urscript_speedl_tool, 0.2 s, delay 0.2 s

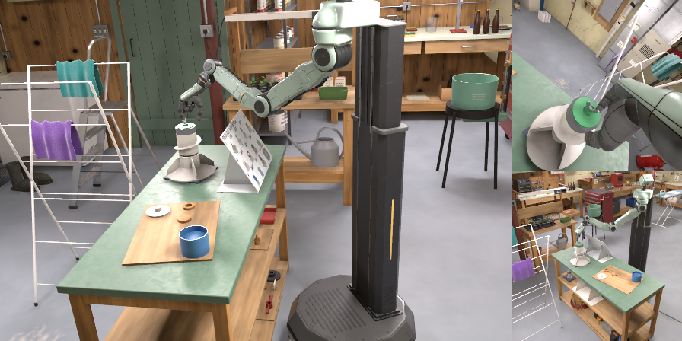R -352 696 2328, 0 100 0, -99 0 11, 30, tips 19 24 149, 19 94 150, 8 52 89, -13 49 80. Base. Camera 982, -3 39 92, 100 7 0

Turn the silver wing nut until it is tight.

speedl(in_tool([0.070, -0.015, 0.002, 0.00, 0.00, 0.00]), a=5)
rq_move(194)
set_thumb([0.000, 0.000, 0.000])
set_index([0.002, -0.013, 0.004])
set_middle([0.000, 0.000, 0.000])
set_ring([0.000, 0.000, 0.000])
set_base([0.000, 0.000, 0.00])
